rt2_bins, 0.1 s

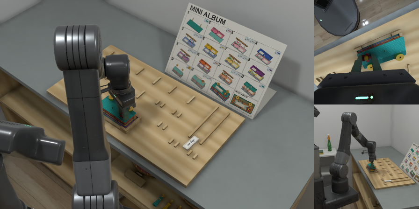R 457 101 76, 0 -1 -100, 61 79 0, 27. Camera -380 -340 1145, 63 24 -74, 35 -94 0

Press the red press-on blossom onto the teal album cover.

0 128 128 128 128 128 128 212
